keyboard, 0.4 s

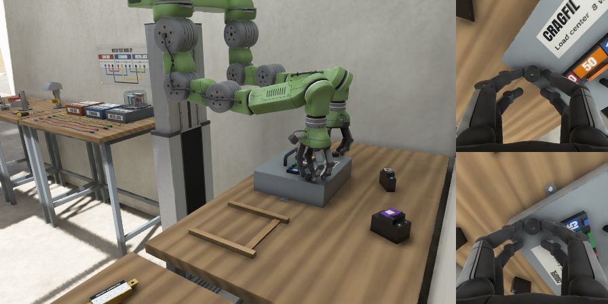R 246 396 931, 0 100 0, -45 0 90, 31, tips 18 -24 147, 18 23 147, -18 23 147, -18 -23 147. L 371 395 1141, 0 100 0, -100 0 -5, 31, tips 19 24 147, 18 -23 146, -18 -23 147, -18 23 146. Base. Camera 485, -1 32 95, 100 4 0

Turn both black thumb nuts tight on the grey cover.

R> a12 w9 q47 x1 L> a12 s7 q47 x1
